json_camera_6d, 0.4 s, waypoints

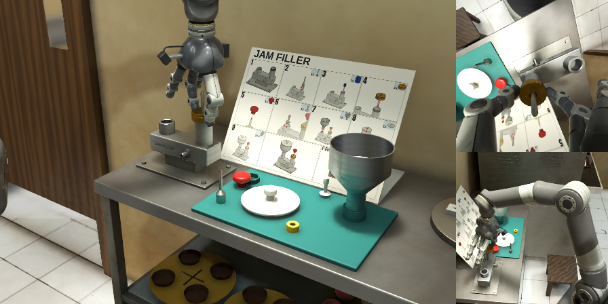R -58 -94 1168, -1 90 44, -47 -39 79, 47, tips 0 -35 176, 30 122 159, 0 36 178, -30 122 159. Base. Camera 562, -1 -91 -41
{"arm": {"position": [-0.058, -0.094, 1.168], "rotation": [-0.883, 0.197, -0.427, -0.470, -0.390, 0.792], "gripper": 0.047, "thumb": [0.000, -0.035, 0.176], "index": [0.030, 0.122, 0.159], "middle": [0.000, 0.036, 0.178], "ring": [-0.030, 0.122, 0.159]}, "base": [0.000, 0.000, 0.000]}

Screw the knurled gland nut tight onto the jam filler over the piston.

{"arm": {"position": [-0.057, -0.094, 1.167], "rotation": [-0.953, -0.118, 0.277, 0.301, -0.419, 0.856], "gripper": 0.032, "thumb": [0.000, -0.019, 0.171], "index": [0.030, 0.109, 0.169], "middle": [0.000, 0.011, 0.171], "ring": [-0.030, 0.108, 0.169]}, "base": [0.000, 0.000, 0.000]}
